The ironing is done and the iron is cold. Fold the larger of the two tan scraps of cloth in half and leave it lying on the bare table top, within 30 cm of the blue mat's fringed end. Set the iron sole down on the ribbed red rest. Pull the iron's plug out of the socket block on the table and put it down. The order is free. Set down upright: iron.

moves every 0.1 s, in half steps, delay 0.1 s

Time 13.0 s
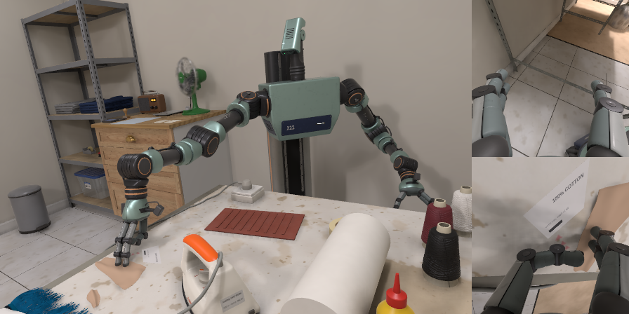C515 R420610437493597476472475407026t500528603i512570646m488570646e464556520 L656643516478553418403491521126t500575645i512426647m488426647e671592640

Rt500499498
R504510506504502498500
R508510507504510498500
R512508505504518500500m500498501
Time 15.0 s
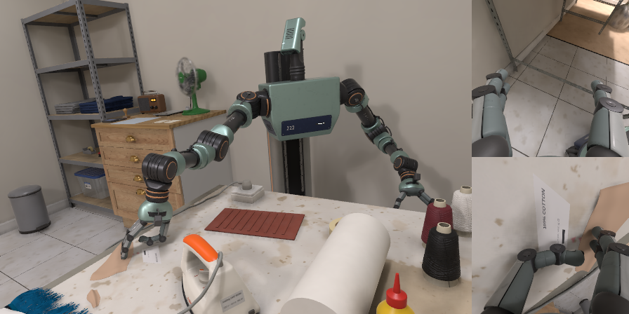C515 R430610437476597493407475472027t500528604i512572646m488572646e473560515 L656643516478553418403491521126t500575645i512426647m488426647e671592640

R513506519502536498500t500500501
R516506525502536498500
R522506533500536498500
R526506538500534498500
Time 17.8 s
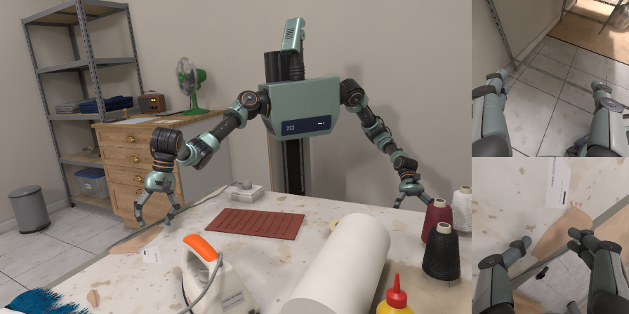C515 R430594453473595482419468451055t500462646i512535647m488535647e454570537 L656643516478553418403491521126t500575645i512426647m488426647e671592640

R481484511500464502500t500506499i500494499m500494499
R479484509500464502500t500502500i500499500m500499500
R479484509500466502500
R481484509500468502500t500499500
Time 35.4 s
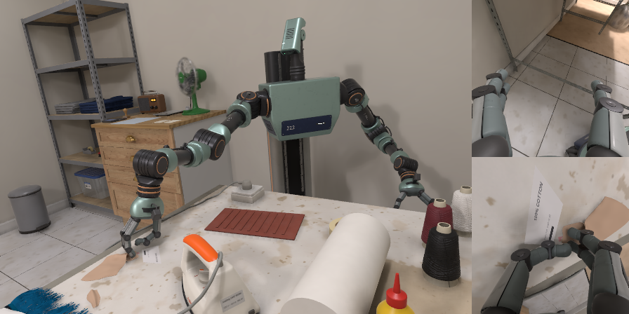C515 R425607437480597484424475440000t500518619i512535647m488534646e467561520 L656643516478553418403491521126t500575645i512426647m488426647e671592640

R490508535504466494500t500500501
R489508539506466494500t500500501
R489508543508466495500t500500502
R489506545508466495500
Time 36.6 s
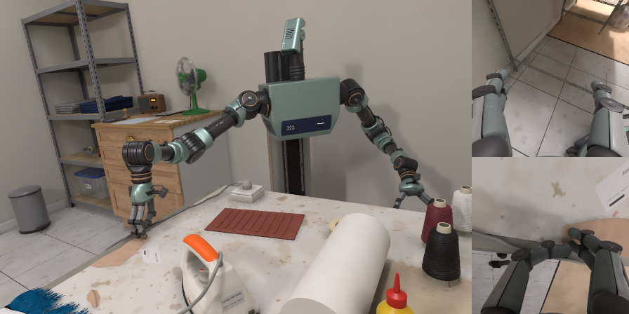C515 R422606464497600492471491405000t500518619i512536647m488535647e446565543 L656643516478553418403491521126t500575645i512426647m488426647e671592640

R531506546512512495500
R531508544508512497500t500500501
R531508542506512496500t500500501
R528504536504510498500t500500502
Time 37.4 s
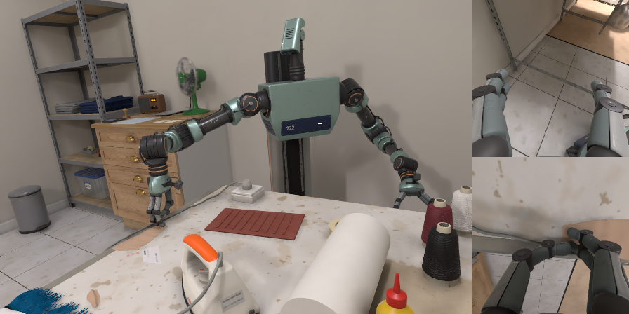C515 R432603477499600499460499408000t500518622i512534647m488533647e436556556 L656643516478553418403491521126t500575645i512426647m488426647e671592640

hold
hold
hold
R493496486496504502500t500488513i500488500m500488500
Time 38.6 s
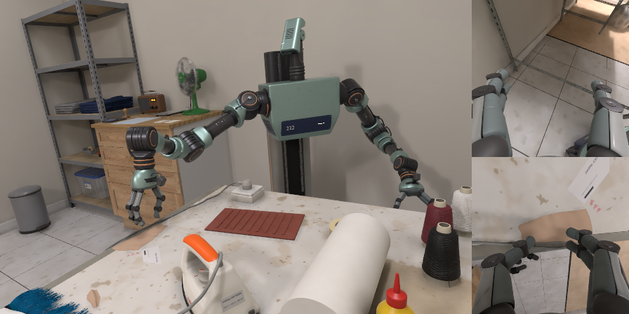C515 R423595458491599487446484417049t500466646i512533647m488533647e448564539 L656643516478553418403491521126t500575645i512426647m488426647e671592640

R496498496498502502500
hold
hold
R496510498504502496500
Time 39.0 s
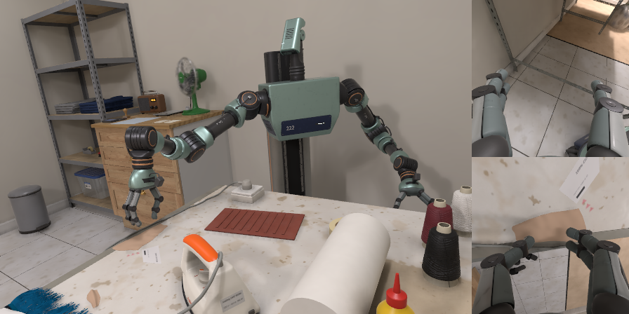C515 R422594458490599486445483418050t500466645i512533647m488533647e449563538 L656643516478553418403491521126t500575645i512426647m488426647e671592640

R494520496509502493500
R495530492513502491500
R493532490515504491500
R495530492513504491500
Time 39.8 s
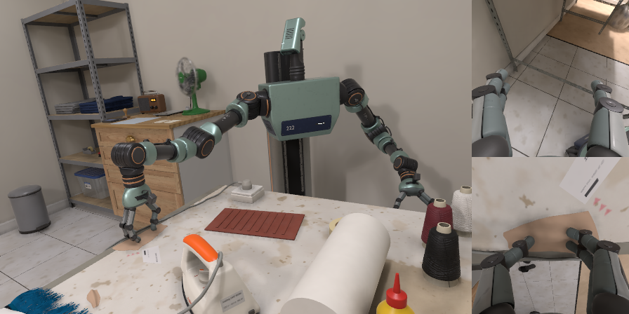C515 R420605455500600500442500419049t500466645i512532647m488532647e460557524 L656643516478553418403491521126t500575645i512426647m488426647e671592640

hold
Ri500501500m500501500
hold
R502508502t500504500i500496500m500496500
Rt500505500
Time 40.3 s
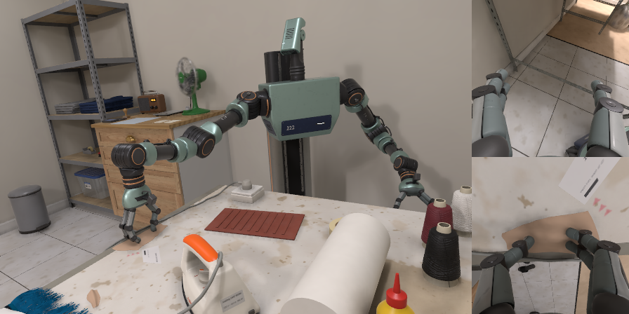C515 R420605455500600500442500419048t500466645i512532646m488532646e460557524 L656643516478553418403491521126t500575645i512426647m488426647e671592640

Rt500505500i500496500m500496500
Rt500505500i500496500m500496500
Rt500505500i500496500m500496500
Rt500505500i500496500m500496500
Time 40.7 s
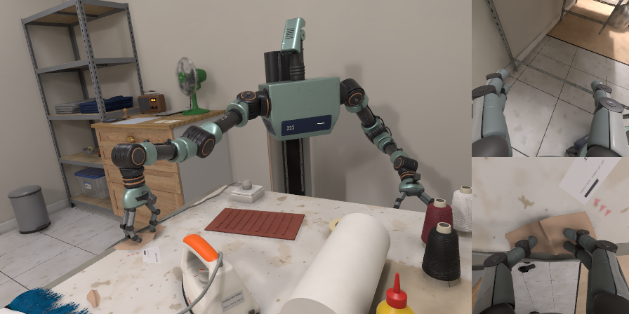C515 R420605455500600500442500419038t500472645i512527646m488527646e460556523 L656643516478553418403491521126t500575645i512426647m488426647e671592640

Rt500505500i500496500m500496500
Rt500505500i500496500m500496500
Rt500505500i500496500m500496500
Rt500504500i500496500m500496500
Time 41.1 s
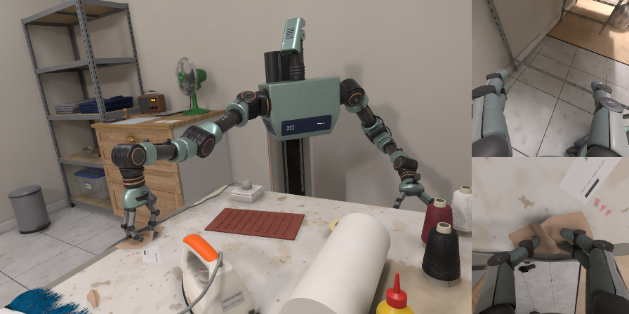C515 R420605455500600500442500419028t500477645i512522646m488523646e460556523 L656643516478553418403491521126t500575645i512426647m488426647e671592640

Rt500504501i500496501m500496501
Rt500504501i500496501m500496501
Rt500504500i500496500m500496500
Rt500505500i500495500m500495500
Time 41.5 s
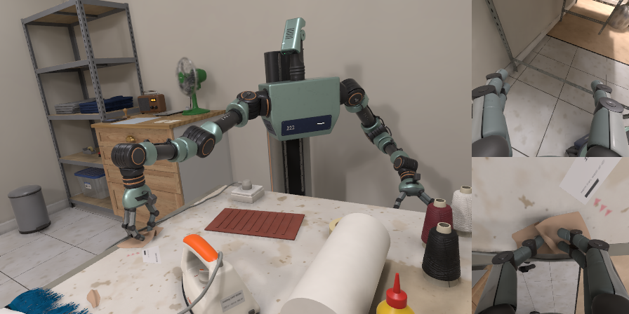C515 R420605455500600500442500419019t500482646i512518647m488518647e460556523 L656643516478553418403491521126t500575645i512426647m488426647e671592640

Rt500505500i500495500m500495500
Rt500505500i500495500m500495500
Rt500505500i500495500m500495500
Rt500505500i500495500m500495500
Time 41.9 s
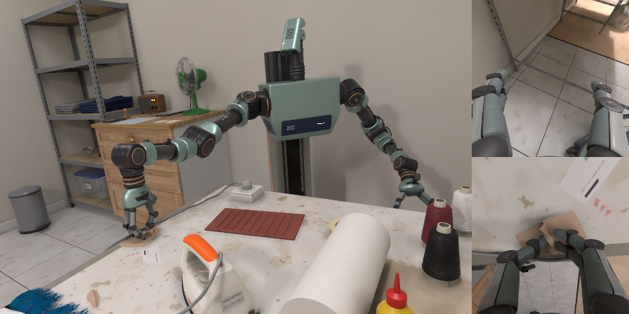C515 R420605455500600500442500419007t500488645i512512646m488512646e460556523 L656643516478553418403491521126t500575645i512426647m488426647e671592640

Rt500504500i500496500m500496500
Rt500504500i500496500m500495500
Rt500504500i500496500
Rt500504500i500495500m500495500
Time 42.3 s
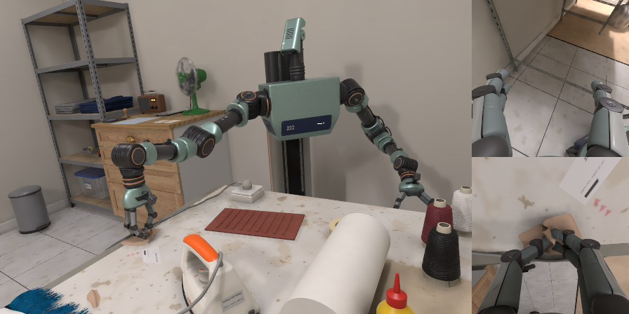C515 R420605455500600500442500419000t500493646i512508647m488508647e460556523 L656643516478553418403491521126t500575645i512426647m488426647e671592640

Rt500499500i500495500m500495500
Rt500499500i500494500m500494500
Ri500493499m500493499
Rt500504499i500498499m500498499
Rt500508497i500496497m500496497
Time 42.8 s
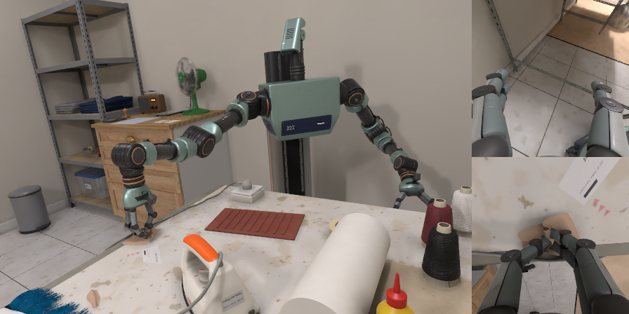C515 R420605455500600500442500419000t500490646i512504647m488504647e460556523 L656643516478553418403491521126t500575645i512426647m488426647e671592640

Rt500509497i500495497m500495497
hold
hold
hold
R498492500494500504500
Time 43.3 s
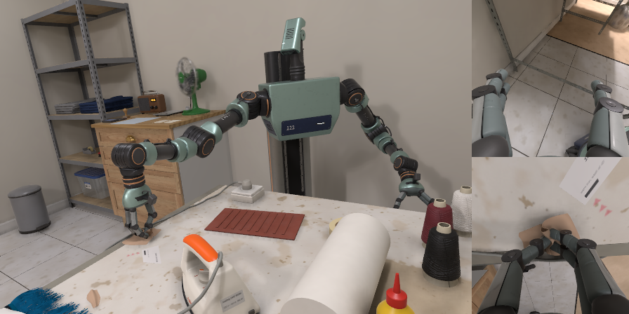C515 R420605455500600500442500419000t500492646i512505647m488505647e460556523 L656643516478553418403491521126t500575645i512426647m488426647e671592640

R498472500487500509500
R496456500485500511500
R498448498481500513500
R495450488477500515500
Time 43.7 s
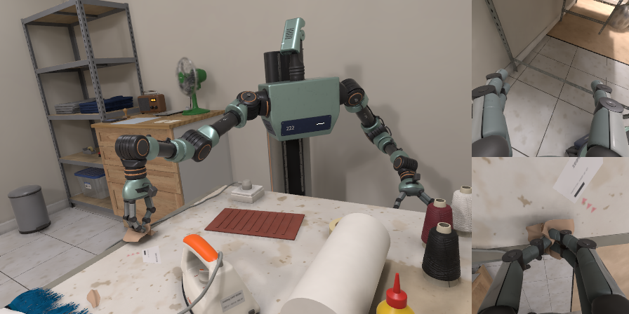C515 R419596454492599489442487419000t500493646i512505647m488505647e454561530 L656643516478553418403491521126t500575645i512426647m488426647e671592640

R492460475473498516500
R486478461471496518500
R481492451471496520500
R480500445471494520500
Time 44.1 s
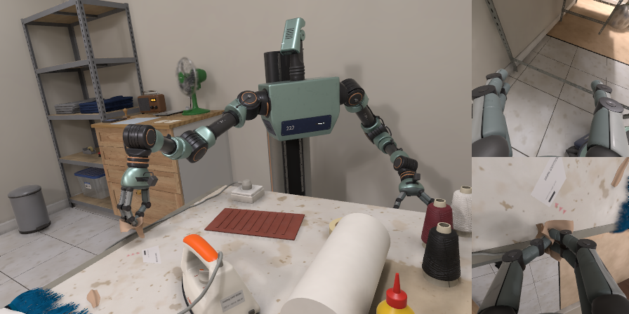C515 R416591445479593469448463423000t500493646i512505647m488505647e451563535 L656643516478553418403492521126t500575645i512426647m488426647e671592640

R482502445469494518500
R480502445469494520500
R478502444469496520500
R480504443469496520500
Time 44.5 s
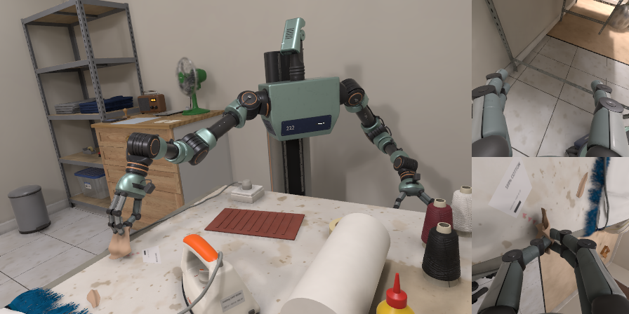C515 R411591432469580448457440433000t500493646i512505647m488505647e452566536 L656643516478553418403491521126t500575645i512426647m488426647e671592640

R480504445469494520500
R479504447471494518500
R481502453473496516500
R488500463479498513500
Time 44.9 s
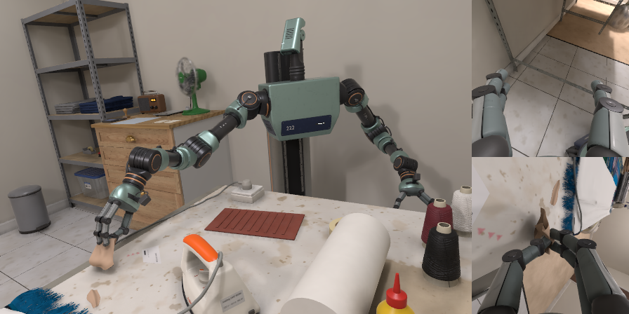C515 R407591420462563432469422446000t500493646i512505647m488505647e456569534 L656643516478553418403491521126t500575645i512426647m488426647e671592640

R492500475485498509500
R497500488492498505500
hold
hold
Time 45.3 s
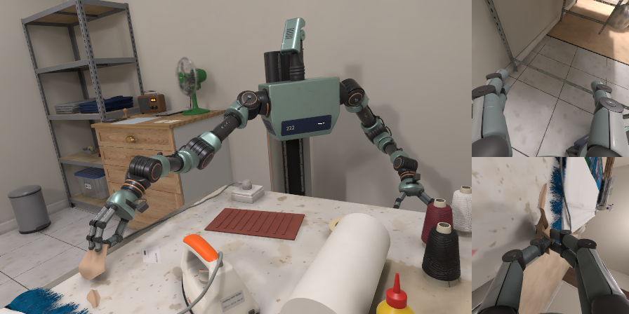C515 R406591416460556427473417451000t500493646i512505647m488505647e457570532 L656643516478553418403491521126t500575645i512426647m488426647e671592640

hold
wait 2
R503516508
R507534516502500500500
R511538523506500498500
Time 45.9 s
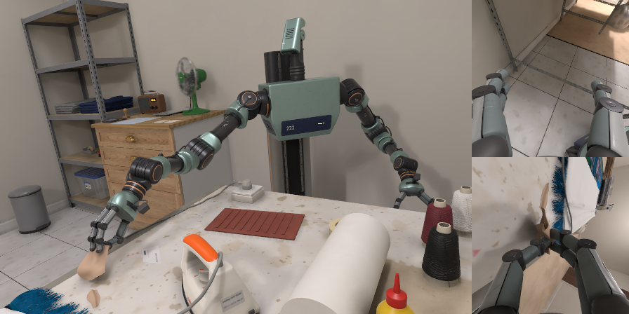C515 R407594418460556428473417450000t500493646i512505647m488505647e456571534 L656643516478553418403491521126t500575645i512426647m488426647e671592640

R514532525508500495500
R518528529512500493500
R518522533515500491500
R518516533517500489500
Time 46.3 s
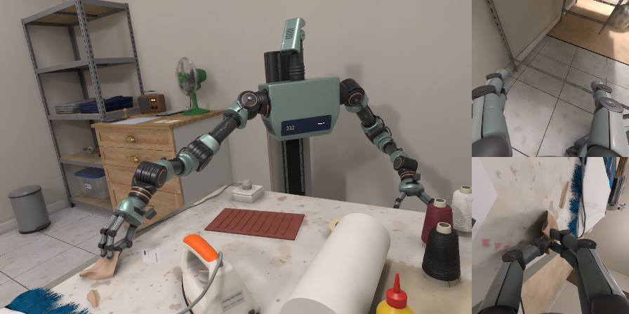C515 R410601424463564433469423444000t500493646i512505647m488505647e454573539 L656643516478553418403491521126t500575645i512426647m488426647e671592640

R516512531517500491500
R514508525515500491500
R513506521512500493500
R507502514
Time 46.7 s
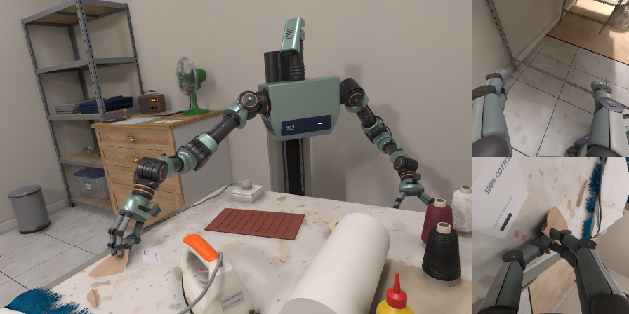C515 R413603429467573441464432436000t500493646i512505647m488505647e453573540 L656643516478553418403491521126t500575645i512426647m488426647e671592640

R502502506502500498500
R500500502
hold
hold
hold
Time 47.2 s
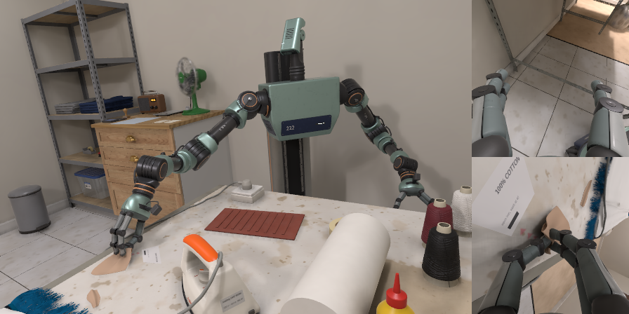C515 R413603430468574441464433435000t500493646i512505647m488505647e452572540 L656643516478553418403491521126t500575645i512426647m488426647e671592640

R500500500
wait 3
Rt500505497i500496498m500496498
Rt500499498i500502499m500502499
Rt500492500i500509500m500509500
Rt500490500i500512500m500511500
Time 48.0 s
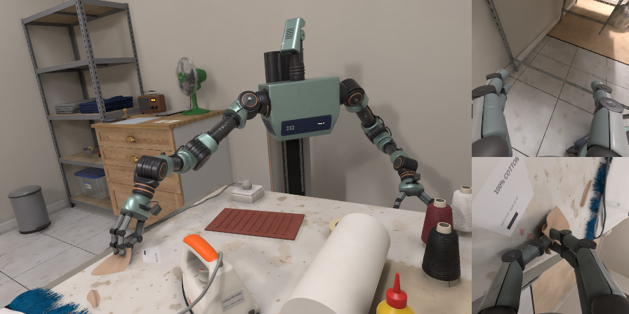C515 R413603430468574441464433435000t500492645i512506646m488506646e453572540 L656643516478553418403491521126t500575645i512426647m488426647e671592640

hold
hold
hold
hold
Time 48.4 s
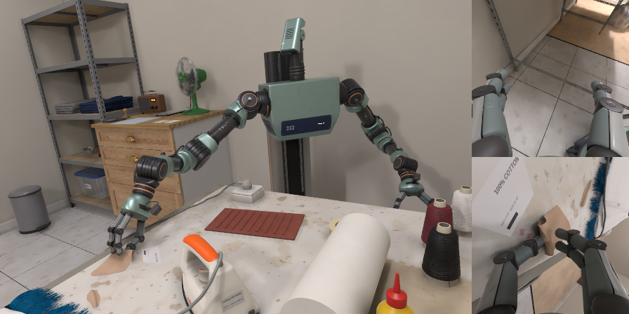C515 R413603430468574441464433435016t500483645i512517646m488516646e453572540 L656643516478553418403491521126t500575645i512426647m488426647e671592640

R503496508
R511488521
R516482531
R518482533
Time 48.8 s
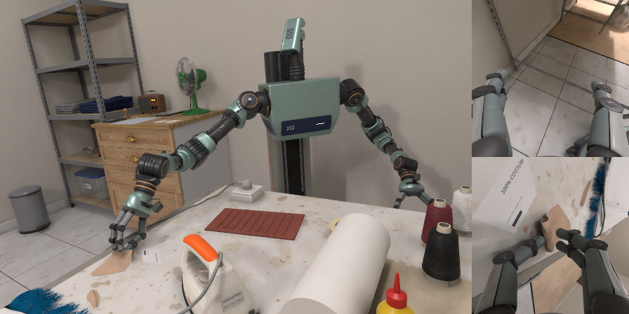C515 R415601433468574441464433435017t500482645i512517646m488516646e449572544 L656643516478553418403491521126t500575645i512426647m488426647e671592640

R514488525
R507494510
hold
hold
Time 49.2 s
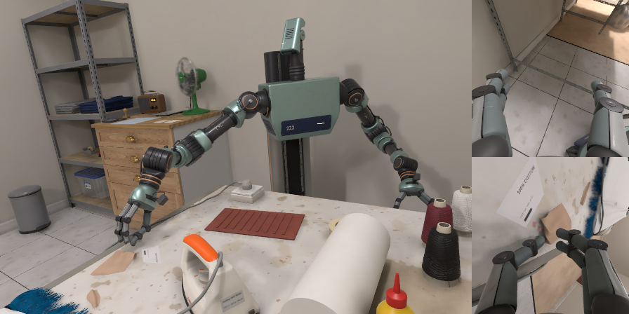C515 R417599436468574441464433435017t500482645i512517646m488516646e446570548 L656643516478553418403491521126t500575645i512426647m488426647e671592640

hold
R490496493506500498500
R485494483512500495500
R482494473517500491500
R480494471519500489500
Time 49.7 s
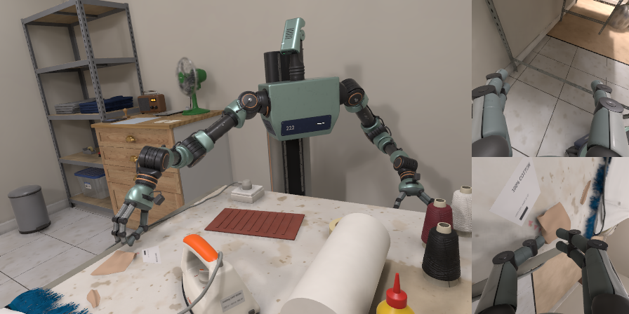C515 R414598433470579446462438431017t500482645i512517646m488516646e452569538 L656643516478553418403492521126t500575645i512426647m488426647e671592640

R486502475519500489500
R491518481517500491500
R495528490514500493500
R496530496510500495500
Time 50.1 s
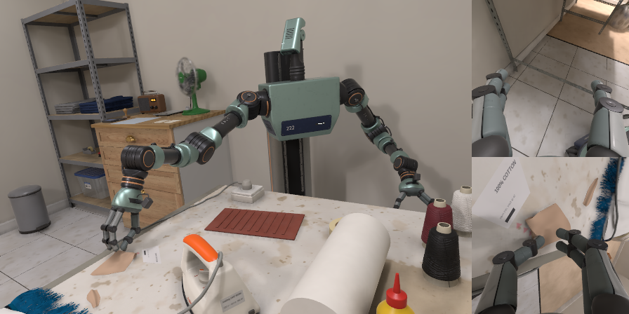C515 R412600428477587457458451424017t500482645i512517646m488516646e462559523 L656643516478553418403491521126t500575645i512426647m488426647e671592640

R500522500506500496500
hold
R502494506500502502500t500498501
R505478510496502504500
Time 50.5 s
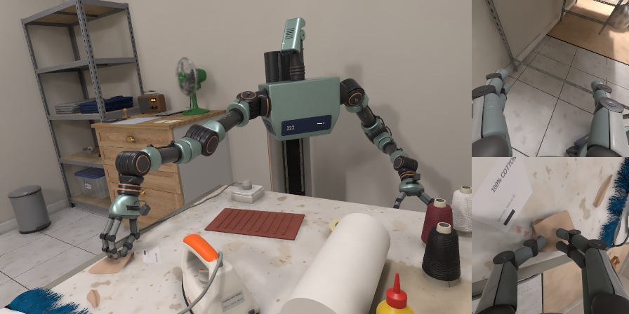C515 R412603428479589461457455422015t500484645i512517646m488516646e463556521 L656643516478553418403491521126t500575645i512426647m488426647e671592640

R507458514494500504500
R511442519492500503500
R513444517492500503500
R513460515494500504500
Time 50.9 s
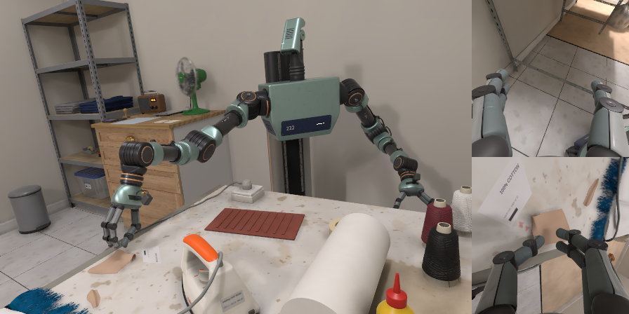C515 R413593431476587457458450424017t500482645i512517646m488516646e458563528 L656643516478553418403491521126t500575645i512426647m488426647e671592640

R507476509
hold
R500498502
hold
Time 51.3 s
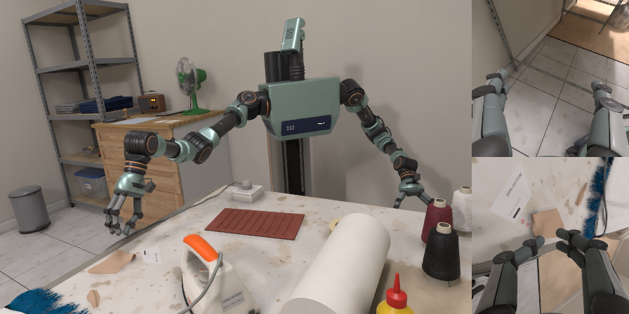C515 R415589432475586455459448425017t500482645i512517646m488516646e456563529 L656643516478553418403491521126t500575645i512426647m488426647e671592640

hold
hold
R510484495496500498500t500494500i500506500m500507500
R523464487490502497500t500486500i500514500m500515500
R537446478486502495500t500487500
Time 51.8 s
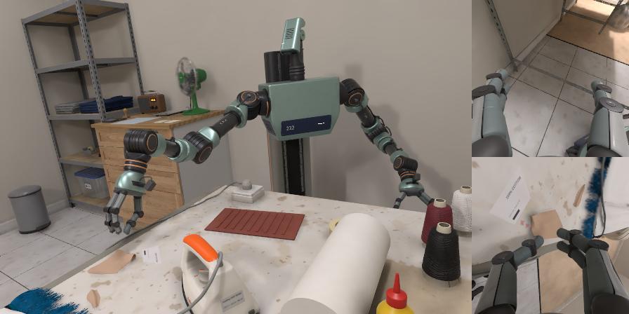C515 R417585430476584452458447427029t500476646i512522646m488522647e456563529 L656643516478553418403492521126t500575645i512426647m488426647e671592640

R550436471484502493500
R562434464483502491500
R571442460481504491500
R577452457481504491500
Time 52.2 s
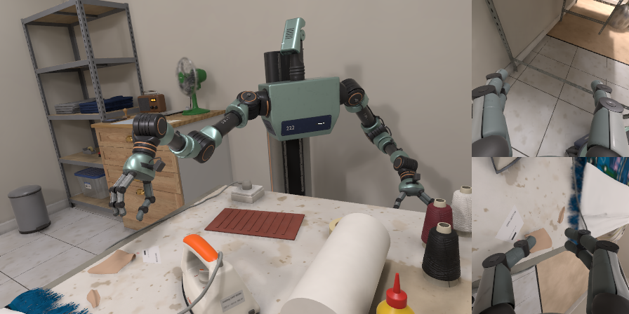C515 R430572422480579442453440435046t500468646i512531646m488531647e460562525 L656643516478553418403491521126t500575645i512426647m488426647e671592640

R583466453480502493500
R587478452480502493500
R591488450481504491500
R589494452481504491500
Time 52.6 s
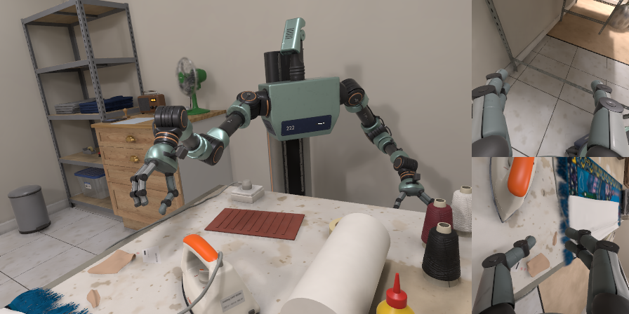C515 R448566412483572432447435445046t500468646i512531646m488531647e470564519 L656643516478553418403491521126t500575645i512426647m488426647e671592640

R591498450481502491500
R590506448480502493500
R582516445480502493500
R572528447480502493500
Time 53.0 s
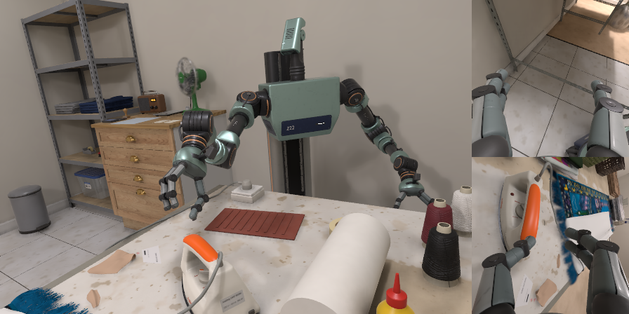C515 R467567400486562423442432456046t500468646i512531646m488531647e482568515 L656643516478553418403491521126t500575645i512426647m488426647e671592640

R561534450482502493500
R546532463488502493500
R530522476492502495500
R517512487
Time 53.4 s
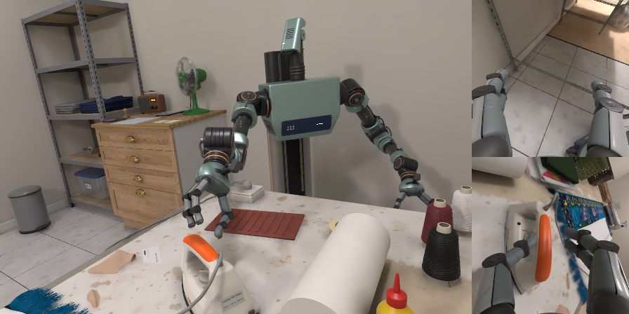C515 R478573391487556418438431463046t500468646i512531646m488531647e490570513 L656643516478553418403491521126t500575645i512426647m488426647e671592640

R504504498498500500500
R500500502498500500500
hold
R498504500
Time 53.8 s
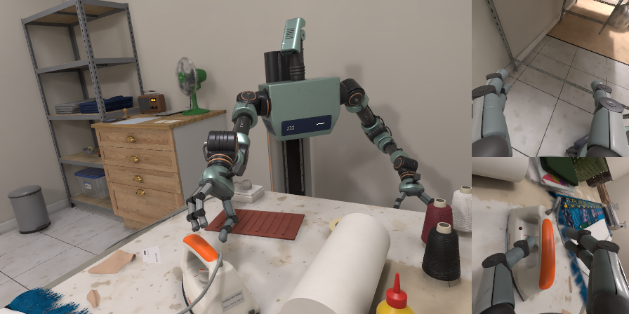C515 R479573390487555417438430464046t500468646i512531646m488531647e491570513 L656643516478553418403491521126t500575645i512426647m488426647e671592641

R498514494
R497524484
R495530478
R496530476
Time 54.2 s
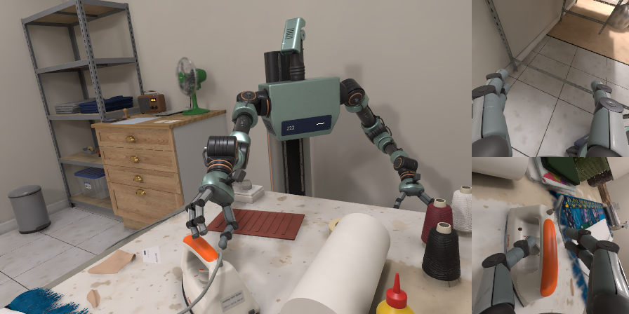C515 R478578387487555417438431464046t500468646i512531646m488531647e492568511 L656643516478553418403491521126t500575645i512426647m488426647e671592640

R496526476
R496520476
R495516478
R495514482
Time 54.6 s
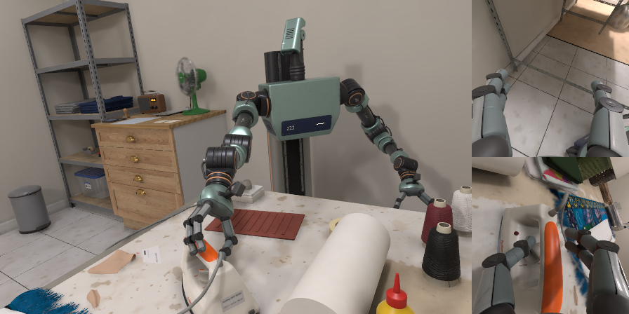C515 R477583381487555417438431464046t500468646i512531646m488531647e495560508 L656643516478553418403491521126t500575645i512426647m488426647e671592640

R499508490
hold
hold
R498500504
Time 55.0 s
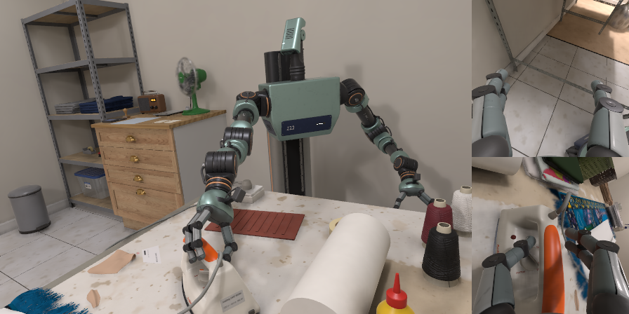C515 R477583379487555417438430464046t500468646i512531646m488531647e495556507 L656643516478553418403491521126t500575645i512426647m488426647e671592640

hold
hold
R500500504
hold
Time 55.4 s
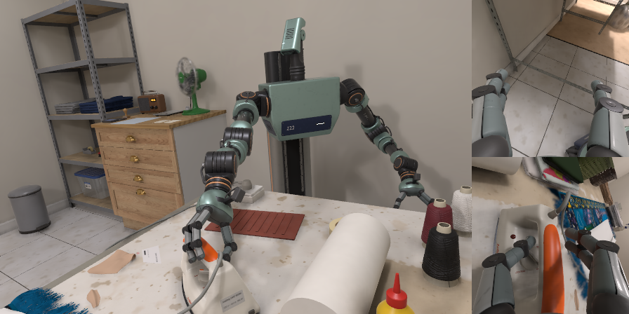C515 R477584379487555417438430464046t500468646i512531646m488531647e495556507 L656643516478553418403491521126t500575645i512426647m488426647e671592641

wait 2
Rt500505500i500495500m500495500
hold
Rt500505500i500495500m500495500
Rt500505500i500495500m500495500
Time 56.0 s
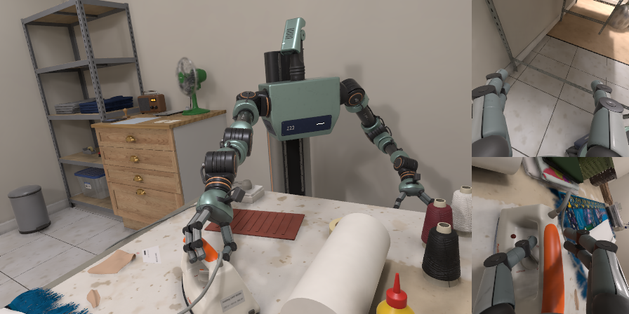C515 R477584379487555417438430464038t500472646i512527646m488527647e495557507 L656643516478553418403491521126t500575645i512426647m488426647e671592640

Rt500500499i500495500m500495500
Rt500499500i500495500m500495500
Ri500495500m500495500
Ri500495500m500495500
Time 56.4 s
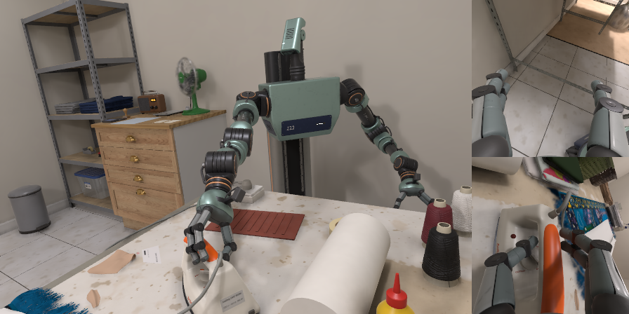C515 R477583379487555417438430464032t500471646i512520647m488519647e495557507 L656643516478553418403491521126t500575645i512426647m488426647e671592641

Ri500495500m500495500
Ri500501500m500495500
Ri500501500m500495500
Rm500495500
Rt500502500i500499500m500499500
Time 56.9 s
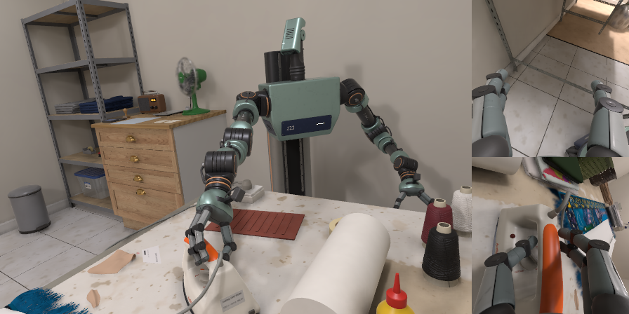C515 R477583379487555417438430464029t500471646i512520647m488515647e495557507 L656643516478553418403491521126t500575645i512426647m488426647e671592640

Rt500514496i500490497m500492496
Rt500521493i500484495m500486494
Rt500522492i500484494m500485493
R500498504t500524490i500482492m500483492
Rt500527488i500479491m500481491
